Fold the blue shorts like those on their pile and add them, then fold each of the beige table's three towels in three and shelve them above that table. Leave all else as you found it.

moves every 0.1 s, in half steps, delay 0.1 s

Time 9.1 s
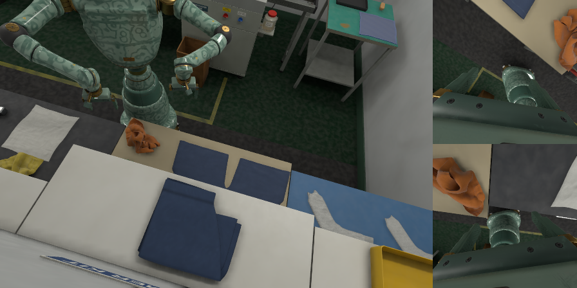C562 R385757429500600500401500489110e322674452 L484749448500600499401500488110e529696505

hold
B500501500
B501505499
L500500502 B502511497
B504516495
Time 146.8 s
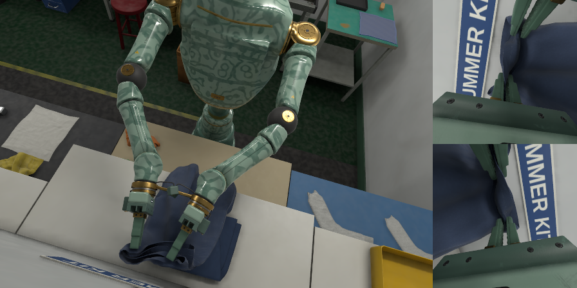C562 R464665263495509401499400491009e449649387 L487662256452509413504600508006e566649354

R499472496498500500500 L500470498496500501500
R500462498 L500462498
R500458500498500500500 L500458498
R500460500 L500460498
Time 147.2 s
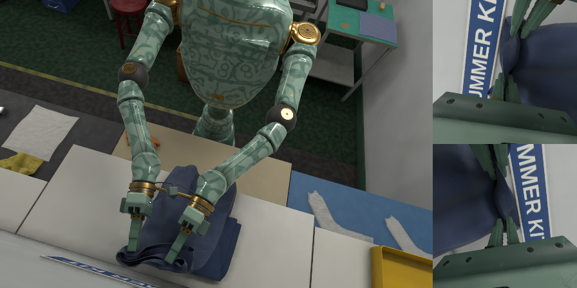C562 R464660261495508400500400492009e449646386 L487657255452508413504600507006e565647354

R500468500 L500468500499500502500
R500476502 L500474502
L500486502
R500496502
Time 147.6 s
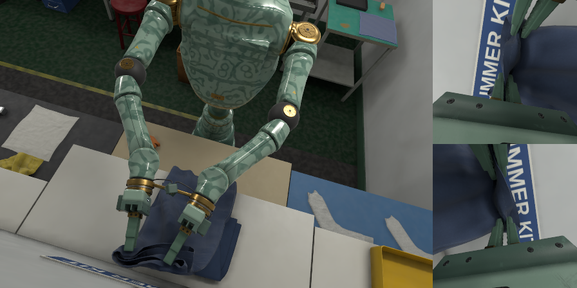C562 R464653261495507400500400493009e448642386 L487650255452507413503600506006e566643353

hold
hold
hold
hold
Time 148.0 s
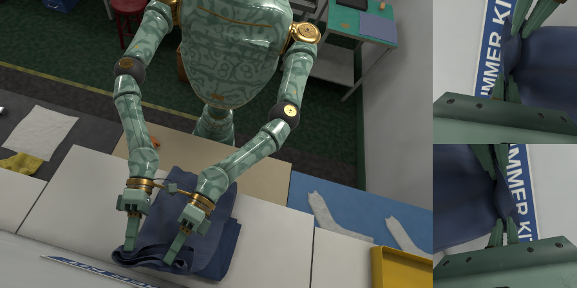C562 R463653261495507400500400493009e448642386 L487650255452507413503600506006e566643353

hold
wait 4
R501492504e496490501 L503492503
R501486506498500499500e492488502 L503486505
R501478506 L503478505
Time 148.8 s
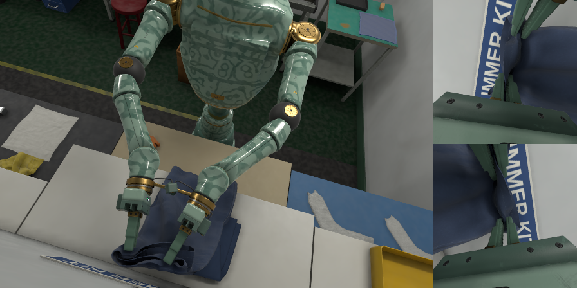C562 R464652261495507400500400493009e448641386 L487649255452507413503600506006e566643353

R502474508 L502474508498498500500
R500470508 L504468507
R502468508498500500500 L502466508498500500500
R502466508 L502466508
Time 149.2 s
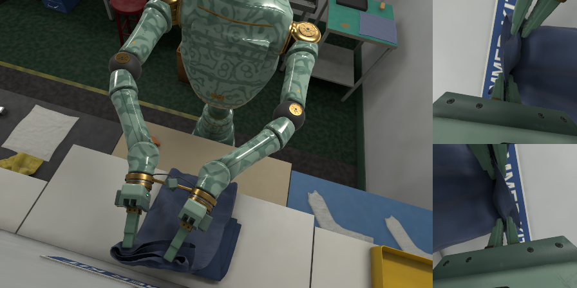C562 R464647263495506400499400494009e445638386 L488644256453506412502600506006e568640352

R502468508 L503466505496500501500e510478498
R501468504 L503466503
R500468502498500500500 L500464502
R500468502 L499468502
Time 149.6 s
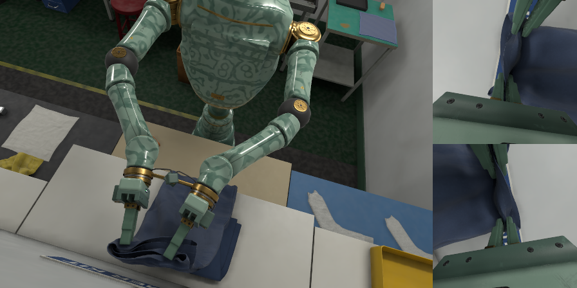C562 R464640264495505400499400495009e444634387 L488637257452505412502600504006e570636351

R500466502498500500500 L499466502498500500500
R500466502 L500466502
R500466500498500500500 L500464500496500501500
R500470500 L500468500
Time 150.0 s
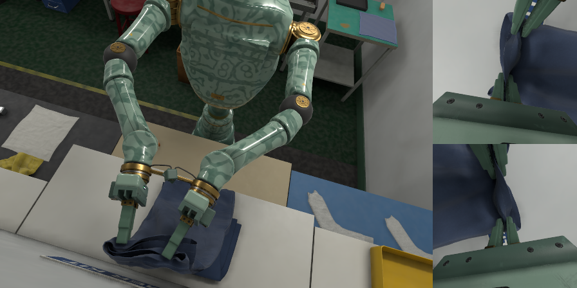C562 R464633263495504400500400496009e444630387 L488630257452504412502600504006e570632351

R500474500 L500472500
R500478500 L500478498
R500486500 L500484500
R500492502
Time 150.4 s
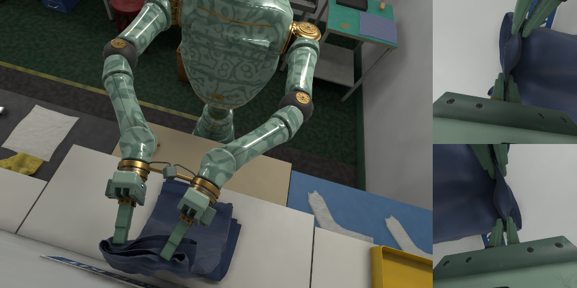C562 R464628263495504400499400496009e444627387 L487625256452504412502600503006e569629352

R500496502
hold
hold
hold
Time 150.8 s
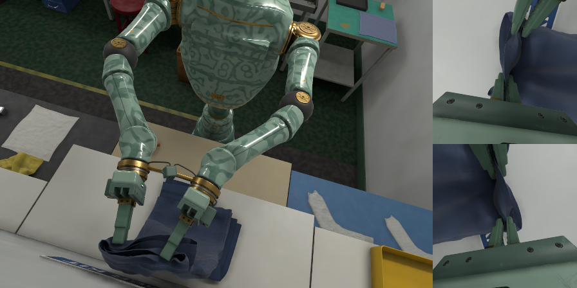C562 R464628263495504400500400497009e445627387 L488625256452504412502600503006e569628352

hold
hold
hold
hold
